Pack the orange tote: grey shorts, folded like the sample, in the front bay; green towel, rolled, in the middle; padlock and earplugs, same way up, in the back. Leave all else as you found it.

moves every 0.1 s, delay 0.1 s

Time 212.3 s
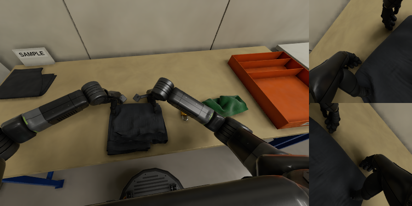C554 R498643349504599488467512593074t515502625i521591626m504591625r487592622l473591608e572611296 L451642346498599487483487402074t515498625i521409625m504408625r488408621l473409609e388586276 E492552

hold
Ri500500499
hold
Rt500500499
R501503499
Ri500500501 Lt501500499m500499501
Li500499500
Rt500505500i500495500m500497500r500498500l499497501 Lt500498500i500502500m500503501r500504500l500502501
Rt500508501m500495500r500496500l499495501 Lt500493500i500505500m500505500r500506500l500505501
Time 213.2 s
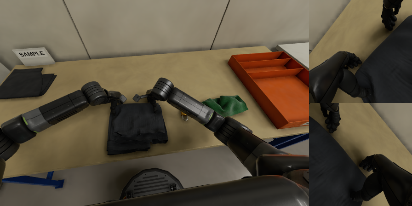C554 R498643349504599488467512593074t515502624i521591625m504591625r487592622l473591608e572610296 L451642346498599488483488402074t515498624i521409625m504409625r488408621l473409609e388586276 E492552

L500503498
Rt500507500i500494500m500495500r500496500l500499499 Li500505500m500505500r500506500
Rt500505500i500494500m500495500r500496500l500502499 Lt500493500i500505500m500505500r500505500l499503499
Ri500494501m500495501r500495500l499503498 Lm500505500r500505500
Rt500505500i500494500m500495500r500495500l499508498 Lt500493500i500506500m500505500r500505500l500503500
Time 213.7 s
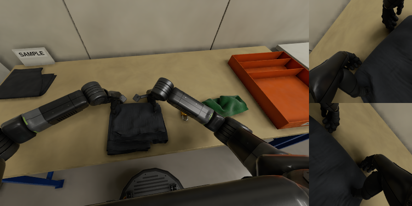C554 R498643349504599488467513593060t515510624i521585625m504586625r487587622l474583611e572610296 L451643346498599488483488402065t515493624i521412625m504415625r488417621l473415610e388586276 E492552

Rm500495500r500495500 Li500506500m500505500r500505500l500505500
Rt500505500i500495500m500495500r500495500 Lt500494500m500505500r500505500l500506500
Rt500504500i500495500m500495500r500495500 Li500506500m500505500r500505500l500504500
Rt500504500m500496500r500495500 Lt500495500m500505500r500504500l500505500
Rt500504500i500495500m500495500r500495500 Lt500495500i500506500m500505500r500504500l500505500
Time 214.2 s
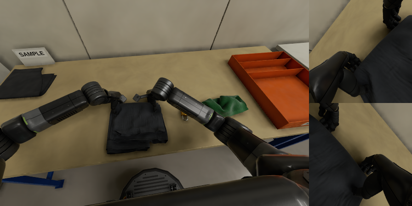C554 R498643349504599488467513593051t515514624i521581625m504578625r487579622l472590609e572610296 L451643345498599487483487402054t515488624i521416625m504423625r488424621l473423609e388586276 E492552

R501503498t500504500i500495500m500495500r500495500 Lt500495500i500505500m500505500r500504500
Rt500504500r500494500 Lt500495500i500505500m500505500r500504500l500505500
Rt500504500i500496500m500495500r500494500 L501503499t500495500i500505500m500505500r499504500l500505500
Rt500504500i500496500m500495500r500494500 Lt500495500m500505500r499504500l500505500
R501504499t501505500i500495500r500494500 Lt500494500i500505500m500505500r500504500l500505500
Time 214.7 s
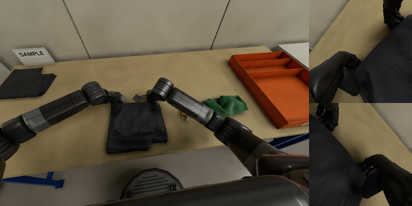C554 R498643349504599488467513593043t514516624i521576625m504572625r487571622l472590609e572611296 L451643345498599487483487402045t515485624i521421625m504430625r488430621l473430609e388586276 E492552

Rm500495500r500494500 L500503498m500505500r500504500l500505500
Rt501505500i500496500m500495500r500494500 Lt500494500i500504500m500505500r500504500l500505500
Rt500506500i500496500m500495500r500494500 L500503498t500494500i500504500m500505500r500504500l500505500
Ri500496500m500495500r500494500 Lt500493500i500504500m500505500r500504500l500505500
Rt500503500i500495500m500495500r500494499 Lt501493500i500504500m500505500r500504500l500505500
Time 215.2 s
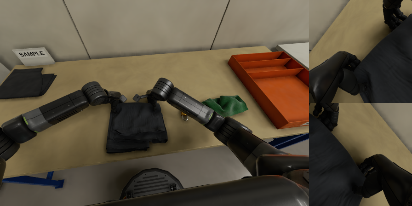C554 R498643349504599488467513593037t515517625i521572625m504565626r488562622l472590609e572611296 L451643345498599487483487402037t514483625i521426625m504437625r487436621l473437609e388586276 E492552

Rt500502499m500494499r500494499 L500504499t501497500i500504501m500506500r500504500l500505500
Ri500495500m500494499r500494499 Li500504500m500506499r500504500l500505500
Ri500495500m500494499r500495500 L500503499i500504500m500506499r500504500l500505500
R501504498i500495500m500495500r500495500 Li500506499m500506499r500504500l500505500
Rt501502500i500495500m500495500r500495500 Li500505500m500506499r500504500l500505500
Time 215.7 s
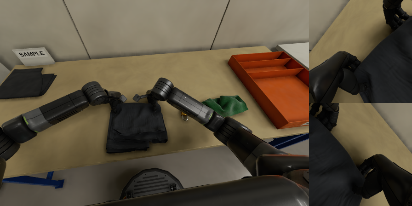C554 R498643349504599487467513593031t514516624i521566625m504559625r488554622l472590609e572611296 L451643346498599487483487402032t515483625i521431625m504443626r487442621l473445609e389586276 E492552

Ri500495500m500495500r500495500 Li500504500m500506499r500505500l500505500
Ri500494500m500494500r500496500 L500503498i500504500m500507499r500505500
Ri500494500m500494500r500497500 Li500504500r500505500
Ri500494499m500494499 Li500504500m500507499r500505500
Ri500494499m500494499 Li500504501m500502499r500504500
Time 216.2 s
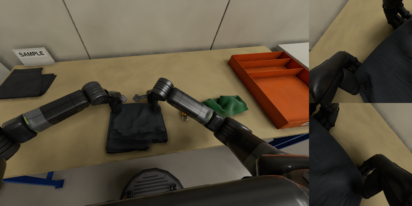C554 R498643349504599487467513593025t515516624i521560626m504552626r487548622l472590609e572611296 L451643345498599487483486402026t515483625i521438625m504448626r487449622l473451609e389586276 E492552

Ri500494500 Li500504500
Li500505500
Ri500495500 L500504498i500507500
Ri500493498
R502504498t501511499i499495498m500497498 L500503498i500508499
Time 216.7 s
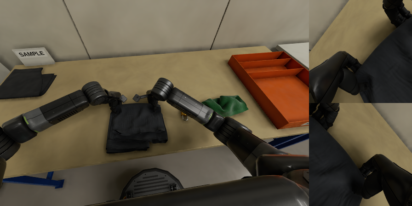C554 R498643349505599487467514593020t515516624i521553626m504548626r487547622l472590609e572611296 L451643345498599487483486402023t515483625i521443626m504448626r487452622l473451609e389586276 E492552

Rt502524495i498489495m501493496l500499500 Lt500490499m500502499
Rt503537490i498484492m501491495 Lt501477496i499510496m501506497
Rt504539488i498483492m501490495l500498501 Lt503464491i498516493m501509496
R501504500i499485493l500497501 Lt504456484i498521490m501512494
Rt504533487i499484492
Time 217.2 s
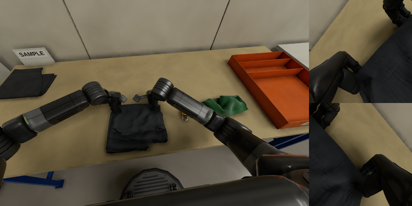C554 R498643349505599487467514593006t514525623i520547624m504546625r487547622l472589609e572611296 L452643345498599487483486402012t515476624i520450625m504450625r487452622l473451609e389587276 E492552

Rt504534487i497483492l500499500 Li501520491m501511495
R501504500t504535487i497482491 Lt503463485i499520490
Lt503462485i498521490m502511495
Rt504536486l500499500
Ri497483491 L500504499t503461484
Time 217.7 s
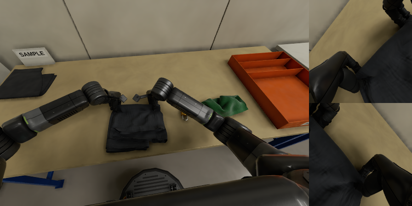C554 R498643349505599487467514593005t515526624i521546624m505546625r487547622l472587610e572611296 L451643346498599487483487402006t516473624i521452625m506452626r487452622l473451609e389586276 E492552

L500504499
R502503500 Lt503460483
L500503500
R502504500
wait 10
R501500500 L499500499
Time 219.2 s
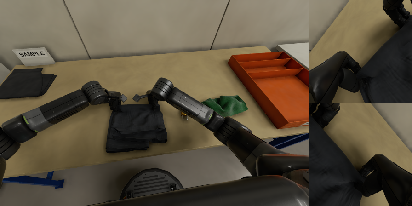C554 R498643349505599487467514593005t515526624i521546624m505546625r487547622l472586610e572611296 L452642346498599487483486402005t516473625i521453625m505453626r487452622l473451609e389586277 E492552

R502496499 L500496499
R502490499 L500491499
R502485499 L500486498
R501480498 L499481497
R501478496 L500478496
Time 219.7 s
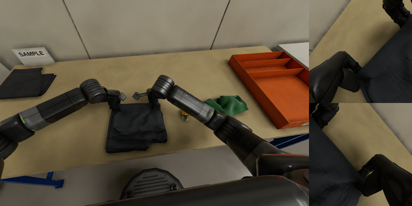C554 R498639348505599487467514593004t515527624i521546624m505546625r487548622l472586610e572610296 L452638344498599487483486402005t516472624i521452625m505453626r487452622l473451609e388585276 E492552

R501477495 L500478496
R502477496 L501478496
R501477496 L501477496
R501477495 L501478494
R501477494501499500500 L500478494501500500500
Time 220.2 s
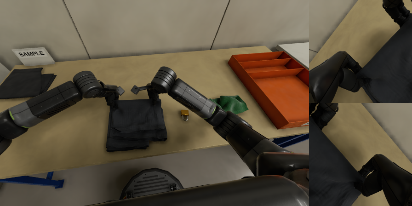C554 R499628346505599487467514593004t515527624i521546624m505546625r487548622l472586610e571607299 L452628343498599487483487402004t516471624i521452625m505452626r487452622l473451609e386581276 E492552

R502477494 L501478492
R502478493501499501500 L501478492501500499500
R502479492501499501500 L501478491501500500500
R502479491502499501500 L501479491502500500500
R503479491502499501500t504535486 L502479490502499500500e495490499
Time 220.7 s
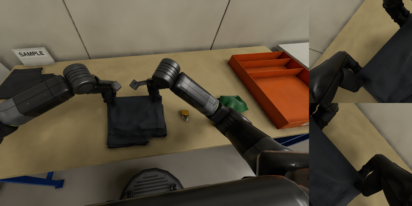C554 R499617343504599489465511593004t515527624i521546624m505546625r487548622l472586610e571604302 L452617339498599489483489402004t516471624i521452625m505452626r487452622l473451609e384578276 E492552

R503479491502499501500 L502479490502499499500e495489499
R503480491502499501500 L501479489502500500500
R502481490502499501500e502493506 L501481489502500500500
R502483491502499501500e505489508 L501483490502500500500
R502487492502499500500e507488508 L501486492
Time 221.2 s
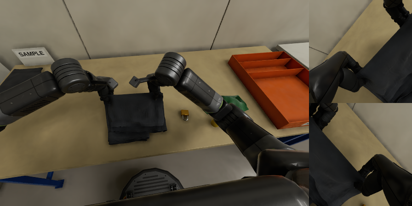C554 R500607339502600494464507593004t515527624i521546624m505546625r487548622l472586610e571602304 L453607334499600493484493402004t516471624i521452625m505452626r487452622l473451609e382573275 E492552

R502490494501499500500e506489506 L501489494501500500500
Re504494503
hold
hold
R501499499 L500499499
hold
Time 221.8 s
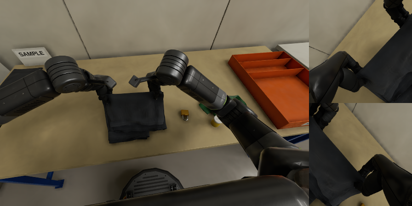C554 R500604337502600495463505593004t515527624i521546624m505546625r487548622l472586610e573598307 L453604332499600494484494401004t516471624i521452625m505452626r487452622l473451609e381571275 E492552

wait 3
R502495500501500501500e504496502 L501495499501500499500
R502490499502499501500e506490505 L501490499502500499500
R502484499503499501500e508484508 L502484500503500500500
R503480500503499501500e510479510 L502480500504500500500
R503477501503499502500e511475511 L503476500504500499500
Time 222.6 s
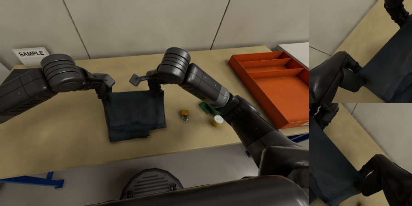C554 R500601337501600498462503592004t515527624i521546624m505546625r487548622l472586610e575594309 L453601333500600497484497401004t516471624i521452625m505452626r487452622l473451609e381570275 E492552

R503475501504499502500e512473511 L502474500504500499500
R503474502504499502500e511474510 L503474501505500499500
R504473502504499502500e509477508 L503473502505500499500
R503473503504499503500e509478507 L503474502505500499500
R503474503504499503500e509476506 L503474502504500499500
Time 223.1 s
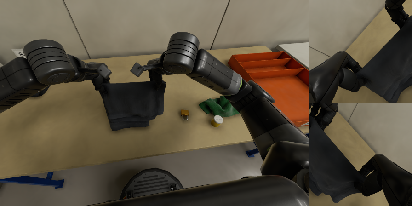C554 R501589339499600504460495592004t515527624i521546624m505546626r487548622l472586610e580582314 L454589334501600505484505401004t516471624i521452625m505452626r487452622l473451609e381566277 E492552

R504474504504499502500e507479505 L503475502504500499500
R504474504504499502500e504484503 L503474503505500499500
R504475505504500502500 L503475504505500500500
R504475506504500502500 L503474505504500500500
R504476508504500502500 L503476507504500499500
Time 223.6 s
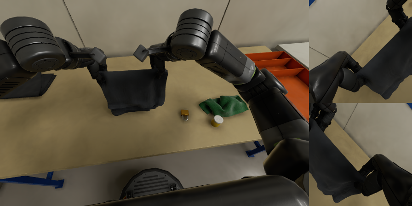C554 R502576341495599512460487591004t515528624i521547624m505546626r487548622l472586610e582572316 L456576336502599513485513402004t516471624i521451625m505452626r487452622l473451609e382561279 E492552

R503476510503500502500 L503476509504500499500
R503477512503500502500 L503477511504500499500
R503478513503500502500 L503478512504500500500
R503479514503500501500 L502480513503500500500
R503479515503500501500 L502480515503500499500
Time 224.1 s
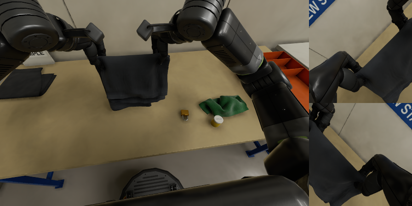C554 R503565347492598517460481590004t515528624i521547624m505546626r487548622l472586610e582567317 L457565341503598519485520403004t516471624i521451625m504452626r487452622l473451609e385556283 E492552

R503481516503500501500 L502481516503500499500
R503483517503500502500 L502481516503500499500
R502483517503500502500 L502483516503500500500
R502485515 L501485515
R502488512502500501500 L501489511502500500500
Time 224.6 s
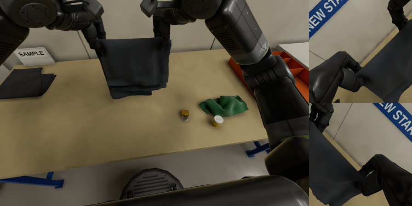C554 R504556356490597522461476589004t515528624i521547624m505547626r487548622l472586610e582563318 L458556350504597524485524404004t516471624i521451625m504452626r487452622l473451609e388553287 E492552

R502491508 L501492508m501511493
R501495504 L501495503
hold
hold
hold
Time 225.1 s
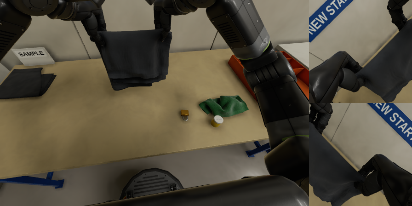C554 R505553361489597523461474588004t515528624i521547624m505547626r487548622l472586610e581561318 L458553354504597525485525405004t516471624i521451625m502452626r487452622l473451609e390551289 E492552

hold
hold
R501499498
hold
hold
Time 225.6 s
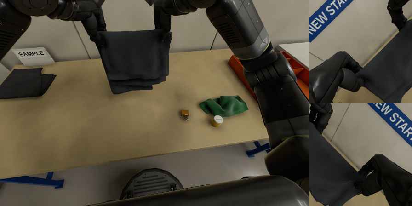C554 R505553360489597523461474588004t515528624i521547624m505547626r487548622l472586610e581561318 L458553354504597525485526405004t516471624i521451625m502452626r487452622l473451609e390551289 E492552

hold
hold
hold
hold
L500498499
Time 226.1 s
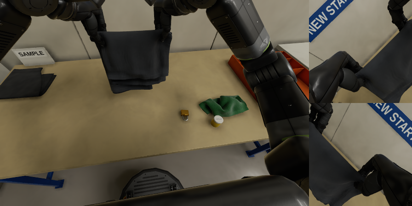C554 R505553360489597523461474588004t515528624i521547624m505547626r487548622l472586610e581561318 L458553354504597525485526405004t516471624i521451625m502452626r487452622l473451609e390551289 E492552

hold
B500498500
B500495500
B499490500
R502499499 B499484500
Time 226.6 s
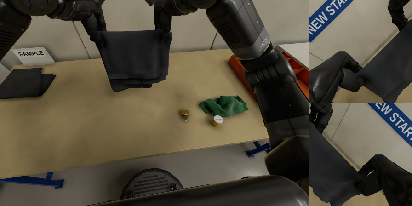C554 R505553360489597523461474588004t515528624i521547624m505547626r487548622l472586610e582561318 L458553354504597525485526405004t516471624i521451625m502452626r487452622l473451609e391551289 E492552

B498479500
B498474500
B498469500
B498465500
B497461500
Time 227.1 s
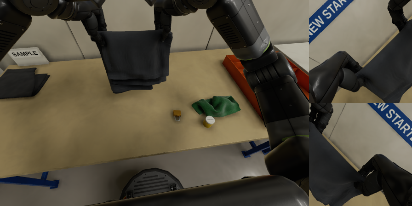C554 R505553360489597524461474588004t515528624i521547624m505547626r487548622l472586610e582561318 L459553354504597525485526405004t516471624i521451625m502452626r487452622l473451609e391551289 E492552

B496456500
B496452500
B496449500
B496445500
B496442501
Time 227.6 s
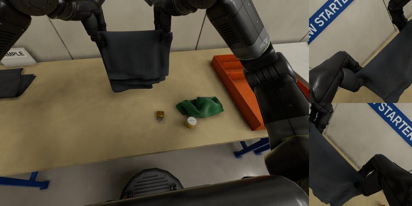C554 R505553360489597524461474588004t515528624i521547624m505547626r487548622l472586610e582561318 L459553354504597525485526405004t516471624i521451625m502452626r487452622l473451609e391551289 E492552

B496439501
L500499499 B495436500
B495434500
B495432500
B495430500
